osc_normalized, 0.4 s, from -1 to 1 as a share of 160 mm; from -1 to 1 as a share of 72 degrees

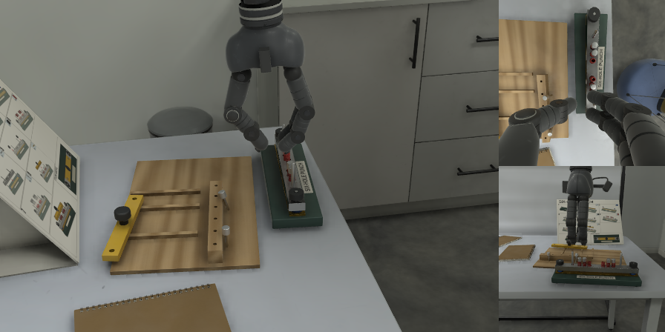R 714 57 122, -7 -2 -100, -96 -26 7, 14, tips 0 -19 177, 15 17 178, -15 17 178. Camera 504 907 553, 25 -84 -48, -96 -26 -3

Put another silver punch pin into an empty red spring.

[0.046, 0.172, -0.037, -0.002, -0.003, -0.225, 0.81, 0.000, 0.000, 0.000, 0.000, 0.000, 0.000, 0.000, 0.000, 0.000]
